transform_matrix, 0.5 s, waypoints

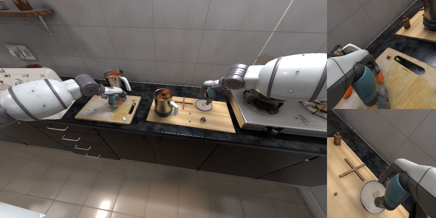R 784 -164 75, 0 0 -100, 94 35 0, 46, tips 21 25 153, 34 91 154, 9 91 155. L 696 404 17, 1 0 -100, -95 30 -1, 30, tips 24 -23 135, 24 -93 136, 9 -54 93. Base. Head 10 47. Camera 212 14 547, 67 12 -73, 17 -99 0
right matrix: -0.347 0.938 -0.005 0.784 0.938 0.347 0.002 -0.164 0.004 -0.003 -1.000 0.075; gripper: 0.046; thumb: 0.021 0.025 0.153; index: 0.034 0.091 0.154; middle: 0.009 0.091 0.155
left matrix: -0.299 -0.954 0.008 0.696 -0.954 0.299 -0.002 0.404 0.000 -0.008 -1.000 0.017; gripper: 0.030; thumb: 0.024 -0.023 0.135; index: 0.024 -0.093 0.136; middle: 0.009 -0.054 0.093
base: 0.000 0.000 0.000
head: 0.173 0.818

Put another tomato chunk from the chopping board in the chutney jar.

right matrix: -0.348 0.938 -0.005 0.784 0.938 0.348 0.002 -0.164 0.004 -0.004 -1.000 0.075
left matrix: -0.300 -0.954 0.005 0.696 -0.954 0.300 0.000 0.404 -0.001 -0.005 -1.000 0.016; gripper: 0.022; thumb: 0.024 -0.028 0.133; index: 0.025 -0.086 0.135
